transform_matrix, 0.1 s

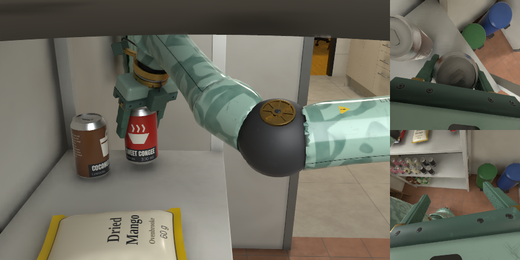R 372 -79 261, 33 67 -67, 89 -46 -3, 110. L 673 410 83, 42 -2 -91, -8 -100 -1, 65. Camera 75 818 361, 68 -64 -37, -69 -73 0
right matrix: 0.328 0.886 0.329 0.372 0.581 -0.464 0.669 -0.079 0.745 -0.029 -0.667 0.261; gripper: 0.110
left matrix: 0.906 -0.083 0.415 0.673 -0.081 -0.996 -0.024 0.410 0.416 -0.011 -0.909 0.083; gripper: 0.065

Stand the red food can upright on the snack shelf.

right matrix: 0.328 0.886 0.329 0.372 0.581 -0.464 0.669 -0.079 0.745 -0.028 -0.666 0.261
left matrix: 0.906 -0.083 0.416 0.669 -0.080 -0.996 -0.025 0.405 0.417 -0.011 -0.909 0.085; gripper: 0.055
